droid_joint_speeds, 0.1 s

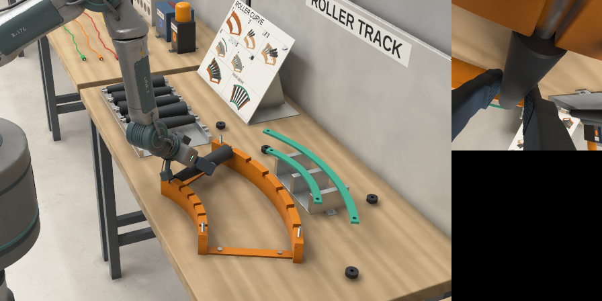R joints 36 52 121 -50 -43 7, 558 -223 901, 72 12 -68, -16 99 0, 35. Torso joints 295. Base. Camera -338 -1369 1838, 56 64 -52, 77 -64 3

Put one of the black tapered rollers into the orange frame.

[-0.01, 0.02, -0.04, 0.00, 0.04, 0.05, 0.47, 0.000, 0.000, 0.000, 0.00]
